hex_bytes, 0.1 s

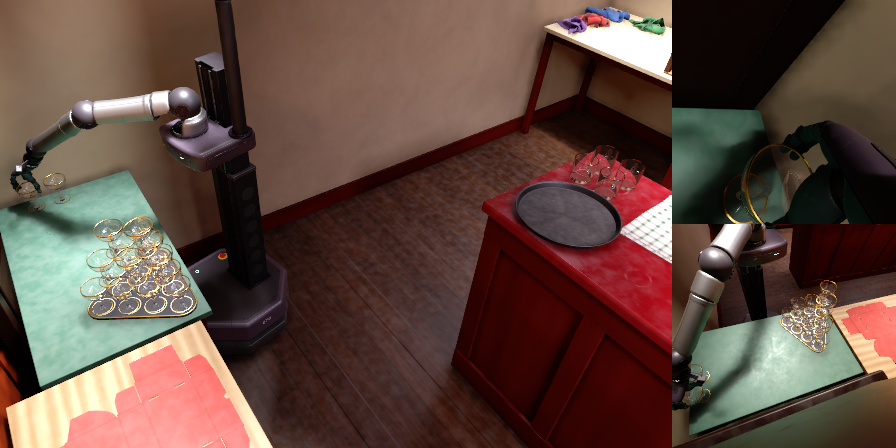R -1279 1382 1783, 1 100 0, -99 1 17, 81, tips 15 -2 125, 24 95 126, 6 94 125, -10 40 59, -21 39 54. Base. Camera 1483, 0 66 75, 100 0 0

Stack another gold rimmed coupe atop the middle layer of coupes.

8607D775F7F98017E44F38008008008008008008008008008008008007FC80D7F0800800800
